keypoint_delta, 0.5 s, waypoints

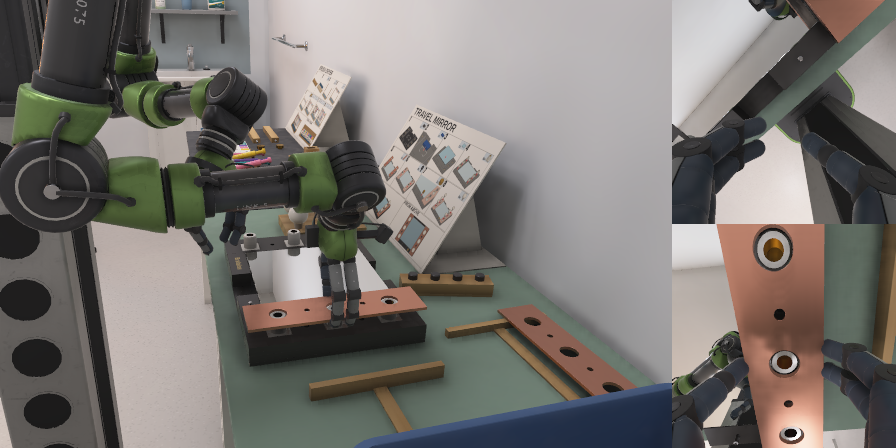R 10 437 762, 1 100 -1, 27 -1 -96, 64, tips 0 -40 145, 12 41 147, -12 41 147. L -185 373 853, 4 100 1, -54 3 -84, 33, tips 0 25 145, 12 -24 147, -12 -24 146. Base. Camera 505, 1 37 93, 100 -3 0

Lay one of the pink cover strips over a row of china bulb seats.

R500512500504500486496500514t500522496i500480497m500480497 L500501500502500504497500496t500500500i500499500m500500500 B500500500
